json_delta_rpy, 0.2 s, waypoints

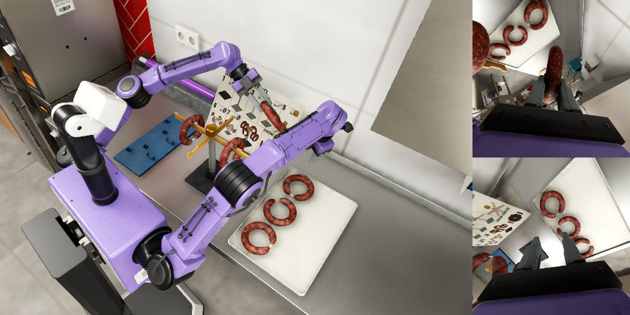R 628 -269 315, 15 19 -97, -32 -92 -23, 42. L 624 -63 396, 14 -77 -62, 74 -34 58, 28. Base. Camera -76 -586 1104, 49 45 -75, 70 -71 4

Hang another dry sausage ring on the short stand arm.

{"right": {"position": {"x": 17.0, "y": -4.3, "z": -63.1}, "rotation": {"roll": -4.9, "pitch": -2.3, "yaw": -1.4}}, "left": {"position": {"x": 14.4, "y": 41.1, "z": -18.6}, "rotation": {"roll": 2.6, "pitch": 7.5, "yaw": 7.2}, "grip": 0.00}, "base": {"forward": 0.1, "left": 0.0, "turn_left": 0.0}}
